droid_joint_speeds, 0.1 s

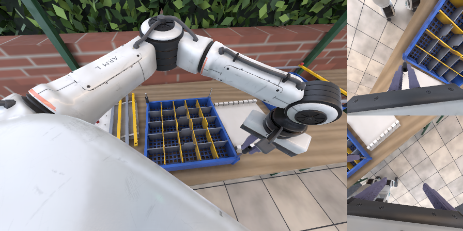R joints 94 77 -66 116 -76 115 47, 350 -370 295, 0 1 -100, -8 -100 -1, 128. L joints 99 -1 -100 88 90 -78 80, 433 -88 153, 17 -3 -99, 17 99 0, 17. Torso joints 385. Base. Head 33 50. Camera 135 42 550, 54 35 -77, 54 -84 0

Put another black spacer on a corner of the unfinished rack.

[0.00, 0.00, 0.00, 0.00, 0.00, 0.00, 0.00, 0.00, -0.05, -0.01, -0.04, 0.00, -0.05, 0.04, 0.02, 1.00, -0.001, 0.000, 0.000, 0.00, 0.00, 0.00]
